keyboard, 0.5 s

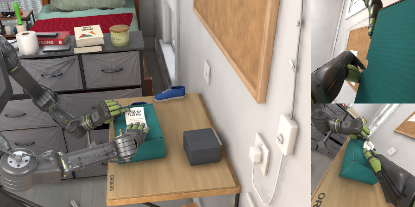R -114 767 970, 6 94 34, 8 -35 93, 29, tips 56 104 75, 27 143 97, 4 153 102, -17 145 97, -40 121 88. L -144 696 1135, 91 -3 41, -24 78 58, 0, tips 15 -38 123, 17 -50 125, 7 -44 67, -10 -42 60, -22 -40 54. Base. Camera 836, -2 51 86, 100 4 0

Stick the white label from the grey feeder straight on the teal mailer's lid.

R> a2 f2 w9 L> e1
